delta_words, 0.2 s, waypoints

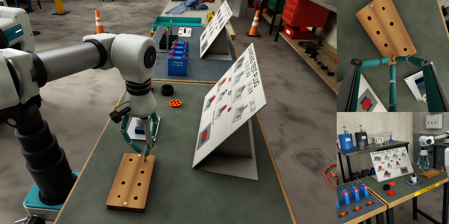R -69 474 463, 0 100 0, -40 0 92, 14, tips 0 -13 199, 11 7 199, -11 6 199. Base. Camera 545, 0 59 81, 100 0 0

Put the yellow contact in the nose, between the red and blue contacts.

R down 10 tipaway 0 close 9t500505500i497498500m505497500 B500499500
